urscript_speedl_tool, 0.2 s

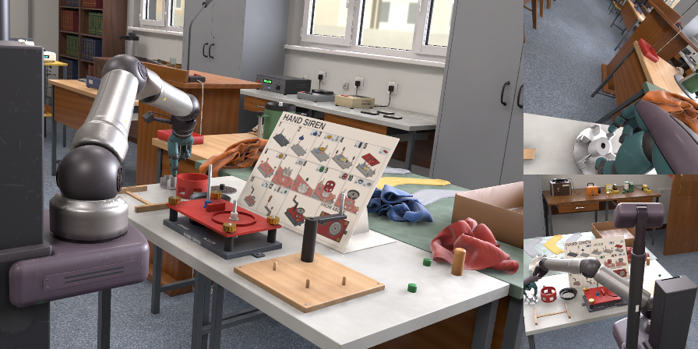R -233 448 1867, 0 100 0, -22 0 98, 26, tips 15 19 124, 15 75 126, 6 44 74, -10 41 66, -21 39 59. Base. Camera 489, 2 23 97, 100 -8 0

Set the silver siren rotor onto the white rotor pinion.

speedl(in_tool([0.000, 0.002, 0.048, 0.00, 0.00, 0.00]), a=5)
rq_move(202)
set_thumb([0.000, 0.008, 0.000])
set_index([0.000, -0.022, 0.000])
set_middle([0.000, 0.000, 0.000])
set_ring([0.000, 0.000, 0.000])
set_little([0.000, 0.000, 0.000])
set_base([0.000, 0.000, 0.00])
